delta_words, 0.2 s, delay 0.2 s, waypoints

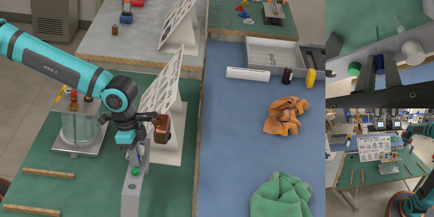R -9 922 1139, 25 96 -7, 25 0 97, 15. Camera 1841, 4 54 84, 100 -7 0

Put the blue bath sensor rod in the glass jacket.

R up 20 ccw 1 close 8
